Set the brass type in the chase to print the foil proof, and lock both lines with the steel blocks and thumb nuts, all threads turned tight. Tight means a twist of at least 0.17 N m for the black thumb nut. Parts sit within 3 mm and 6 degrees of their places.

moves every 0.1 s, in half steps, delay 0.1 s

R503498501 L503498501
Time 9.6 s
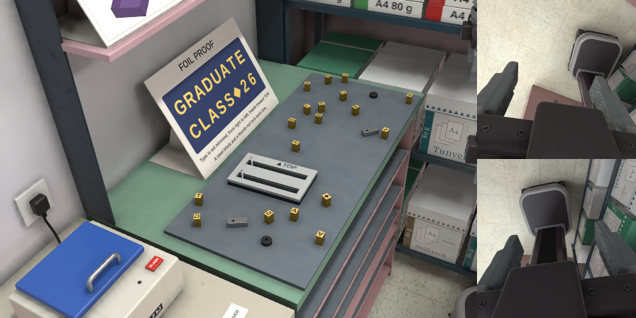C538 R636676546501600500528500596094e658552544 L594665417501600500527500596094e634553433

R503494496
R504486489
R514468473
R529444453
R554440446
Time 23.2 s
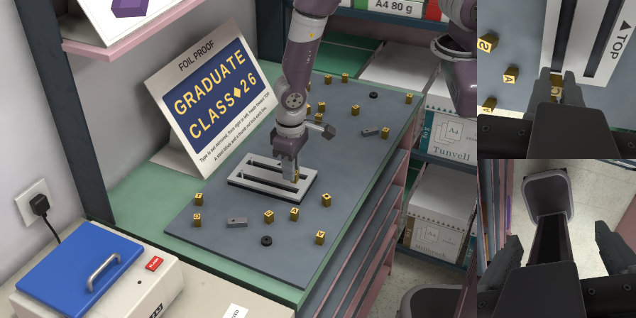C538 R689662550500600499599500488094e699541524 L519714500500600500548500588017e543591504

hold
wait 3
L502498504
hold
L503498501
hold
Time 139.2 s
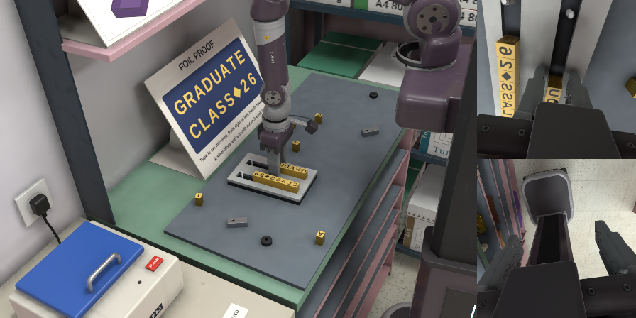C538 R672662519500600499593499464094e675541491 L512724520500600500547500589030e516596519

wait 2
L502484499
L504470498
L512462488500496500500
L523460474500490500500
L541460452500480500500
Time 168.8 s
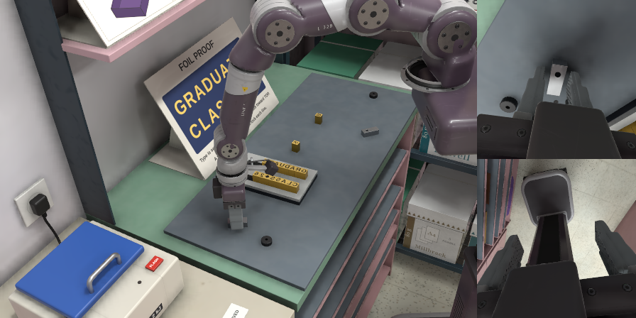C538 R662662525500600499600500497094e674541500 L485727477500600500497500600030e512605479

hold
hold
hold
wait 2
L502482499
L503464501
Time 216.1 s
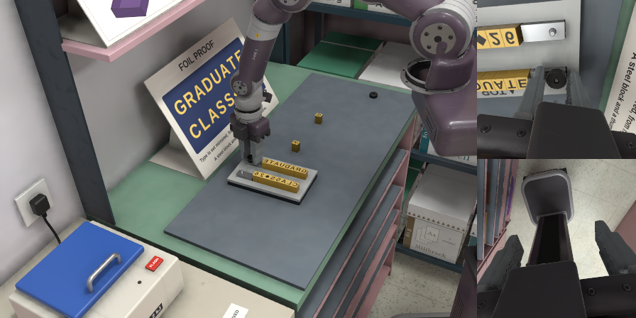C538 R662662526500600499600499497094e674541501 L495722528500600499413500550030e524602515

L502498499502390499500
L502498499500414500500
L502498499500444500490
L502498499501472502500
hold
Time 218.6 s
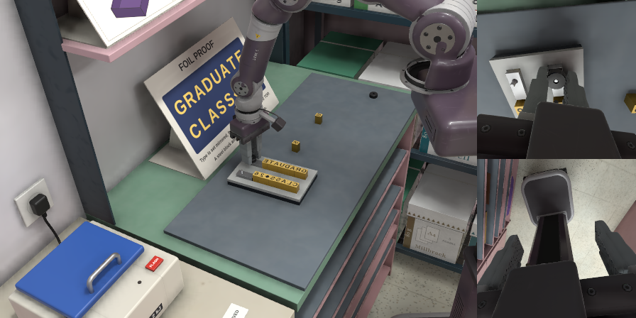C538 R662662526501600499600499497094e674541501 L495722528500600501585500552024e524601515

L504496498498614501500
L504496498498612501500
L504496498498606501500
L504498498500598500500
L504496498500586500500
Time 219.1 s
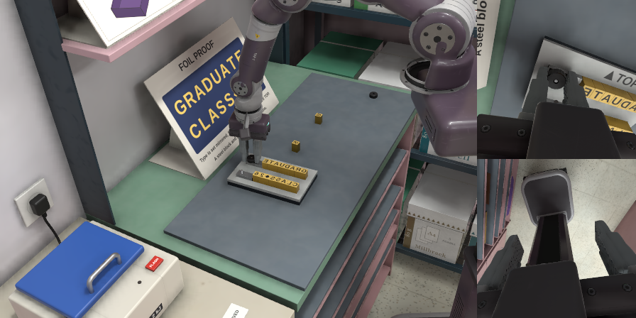C538 R662662526501600499600499497094e674541501 L495722528500600500588500453024e523602515

L504496498500576500500
L504496498500568500500
L501496497500560500500
L501496497500552500500
L502498499500546500500
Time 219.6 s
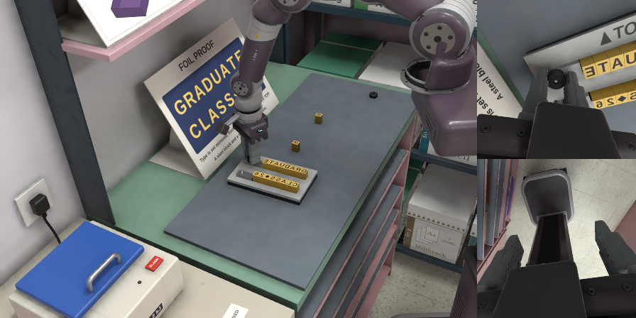C538 R662662526500600499600499497094e674541501 L495722528501600500542500409024e523602515

L502498499501538502500
L502498499501530502500
L502496499500518500500
hold
hold
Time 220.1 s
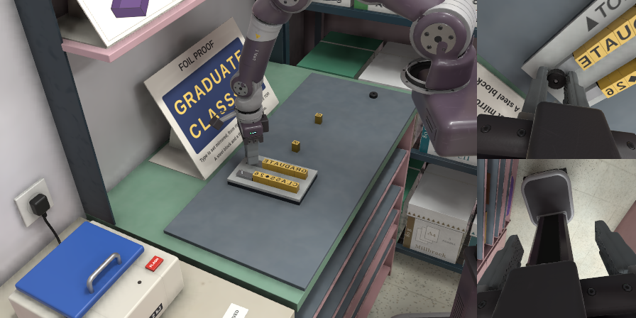C538 R662662526501600499600499497094e674541501 L495722528501600500518500402024e523602515

hold
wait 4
L502494499500518500500
L502494499500532500500
L502496499500524500500
L502496499501510502500
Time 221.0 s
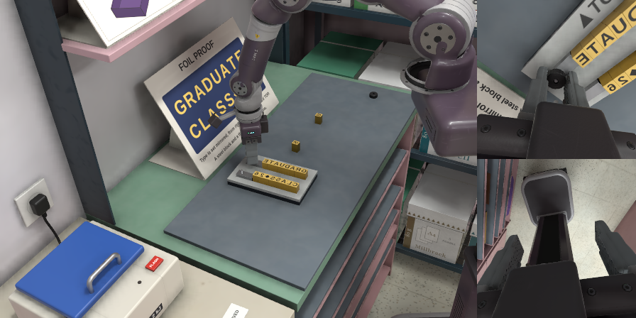C538 R662662526501600499600499497094e674541501 L495722528501600500504500400024e523602515

hold
hold
L502496499500518500500
L502496499500532500500
L502496499500524500500
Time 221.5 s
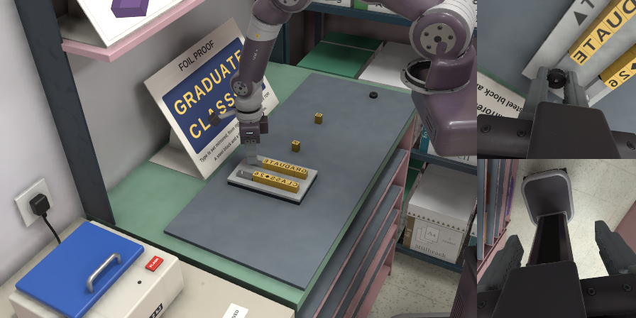C538 R662662526501600499600499497094e674541501 L495722528500600500497500400024e524602515

L502496499500510500500
L502496499500504500500
hold
L502496499500502500510
L502496499500502500508
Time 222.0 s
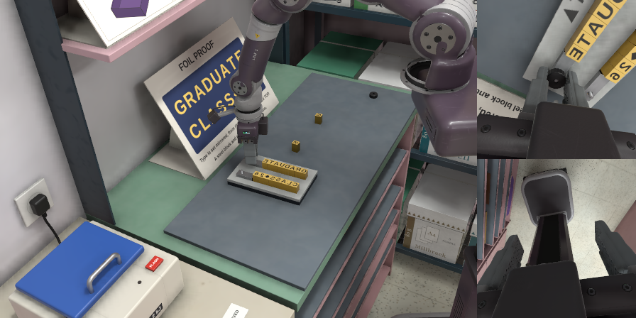C538 R662662526501600499600499497094e674541501 L495722528501600500486500401028e524602515

hold
hold
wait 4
L504500498
hold
hold
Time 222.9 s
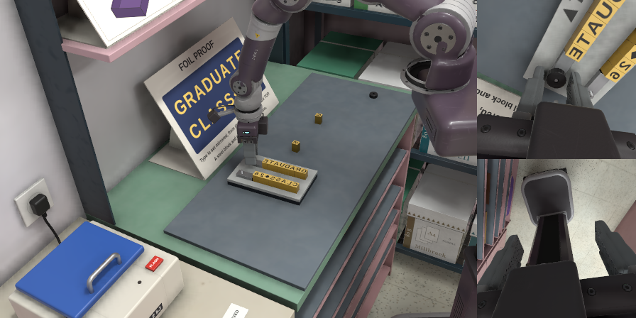C538 R662662526500600499600499497094e674541501 L495722528501600500486500401032e524602515

hold
L502484499
L505472502500500500505
L523472516501496502500
L542478533500492500500
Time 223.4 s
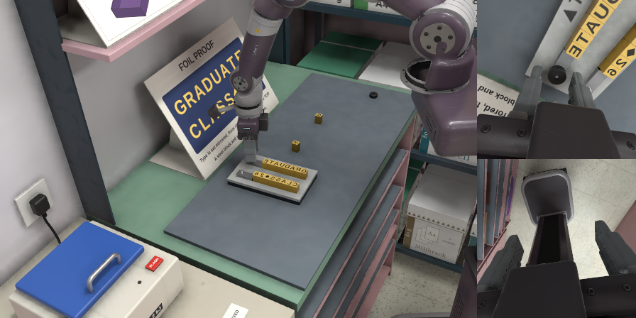C538 R662662526501600499600499497094e674541501 L497718530500600500487500401037e525598516

L565486553500490500500
L583496569500488500500
L590500575502486499500
L591498576502484499500
L593498575501484497500
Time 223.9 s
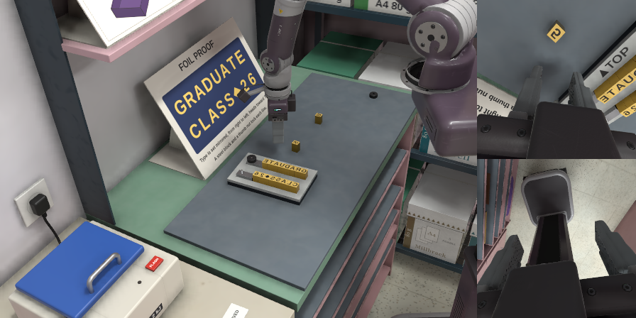C538 R662662526501600499600499497094e674541501 L518716548499600500499500400037e538594530

L594498577501484497500
L591498576502484499500
L591498576502486499500
L593498575501486497500
L594498577501484497500
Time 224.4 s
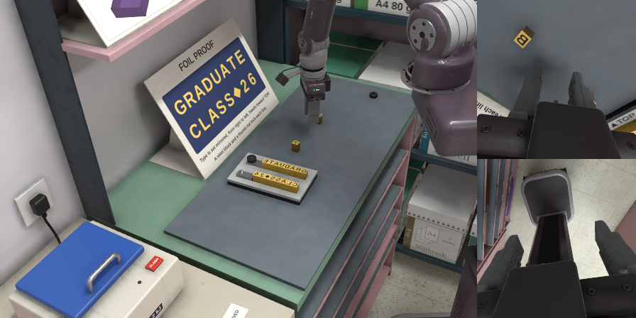C538 R662662526501600499600499497094e674541501 L541716566500600500512500401037e552594542

L593498575502484499500
L592496578502484499500
L594498577501484497500
L594498577501484497500
L593498575502486499500
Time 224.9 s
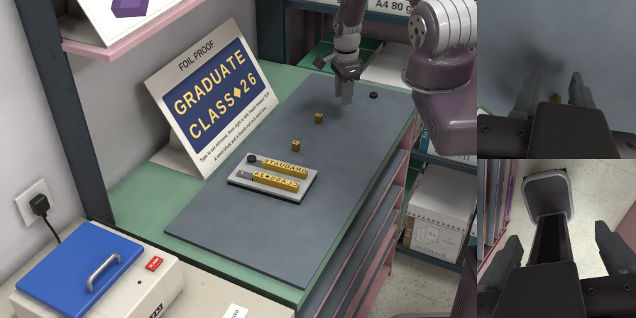C538 R662662526501600499600499497094e674541501 L565716587500600499527499404037e572597553

L591500576502486499500
L587504572502486499500
L582506565504486498500
L557506546504490498500
L532504527501494497500
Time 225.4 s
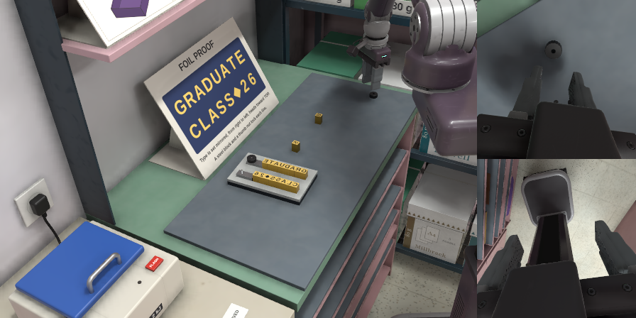C538 R662662526500600499600500497094e674541501 L589718607499600500540500408037e590609560

L512502512
L504500503502500499500
hold
hold
hold
hold
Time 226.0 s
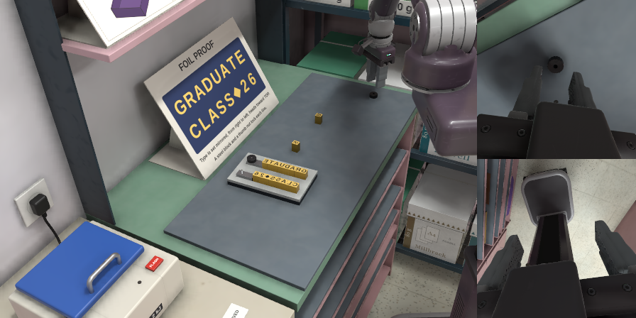C538 R662662526500600499600500497094e674541501 L591718609500600500541500409037e590611560

L497498499
hold
hold
hold
L499514498
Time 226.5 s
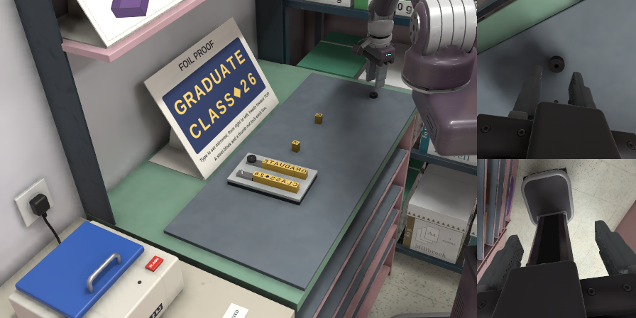C538 R662662526500600499600500497094e674541501 L591718609500600500541500409037e590611560

L499532498
L499542498
L501542497
L501530497
L501514497
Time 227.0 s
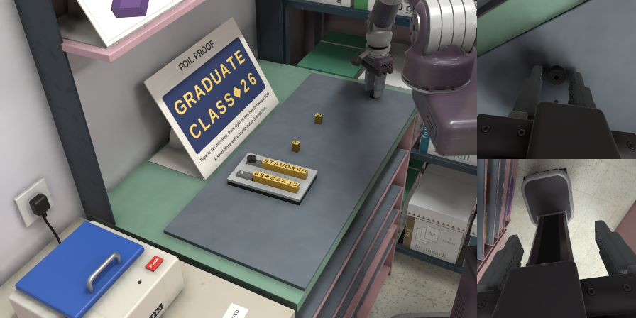C538 R662662526500600499600500497094e674541501 L591728609500600500541500409037e590620561

L501504497
hold
hold
L499498498500500500463
hold
hold
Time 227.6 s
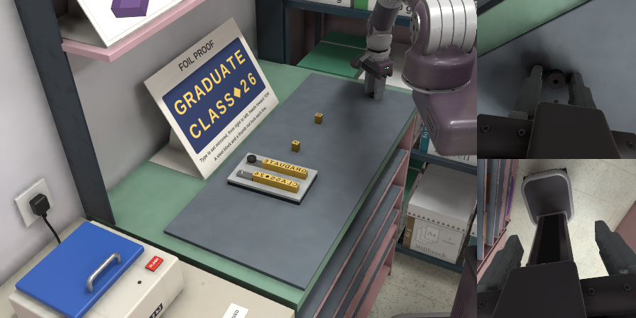C538 R662662526500600499600500497094e674541501 L590729609500600500541500409024e590621561

hold
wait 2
L502482499
L501464497
L498444496500498500500
L494434492500490500500
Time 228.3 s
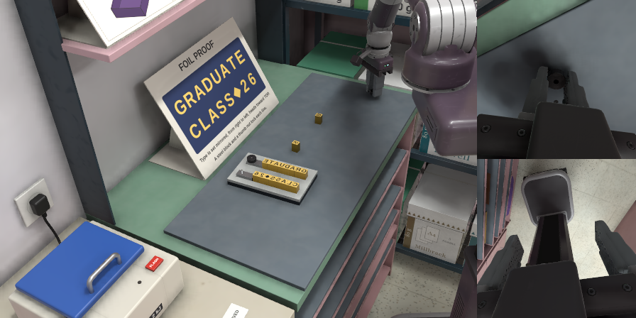C538 R662662526500600499600500497094e674541501 L591724609500600500541500409024e590614561

L478452477498468501500
L460476462497442499500
L442492448499418498500
L433498439500404500500
L429498434498398501500
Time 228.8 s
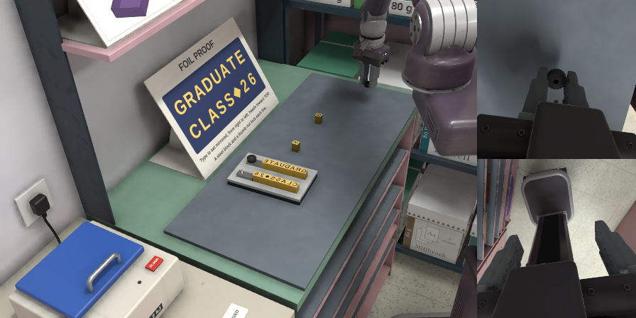C538 R662662526500600499600500497094e674541501 L581716600501600501580500440024e582601557

L428498432498396501500
L431498433500396500500
L431498433500396500500
L430498436498398501500
L430500436498398501500
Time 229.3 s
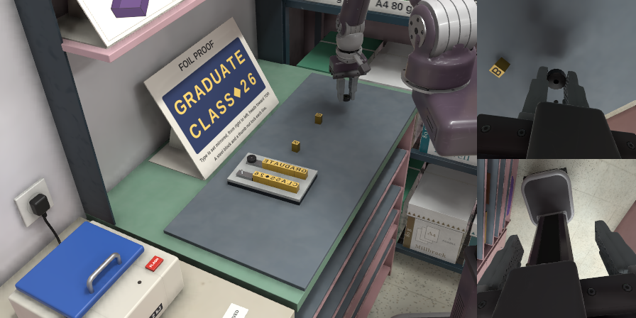C538 R662662526500600499600500497094e674541501 L561716582500600501594500533024e568595551

L430498436500398500500
L429498434500396500500
L431498433498398501500
L431498433498398501500
L430498436500398500500
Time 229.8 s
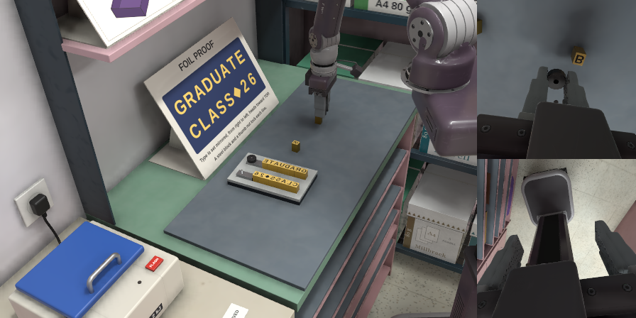C538 R662662526500600499600500497094e674541501 L544716567500600500535500594024e556593544

L429500434500396500500
L429498434498396501500
L429498434499396503500
L430498436499398503500
L429498434498398501500
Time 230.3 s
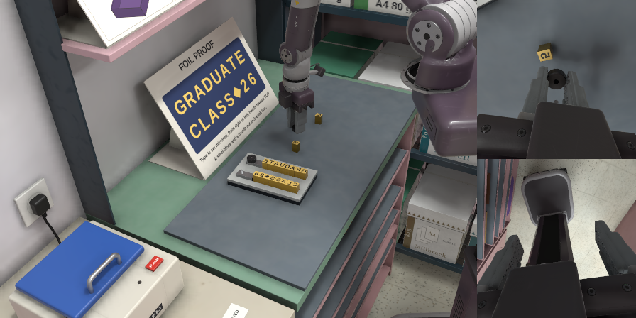C538 R662662526500600499600500497094e674541501 L525716550501600500442500581024e541593533

L429496434498396501500
L432498435499396503500
L430498436499396503500
L429498434501398502500
L429498434500398500500
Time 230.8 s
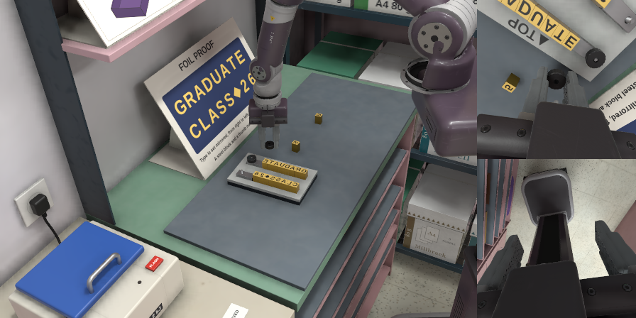C538 R662662526500600499600500497094e674541501 L506716533501600500400501496024e529594519

L432500435498400501500
L441504446498416501500
L456508459499436503500
L476506478499462503500
L492504493
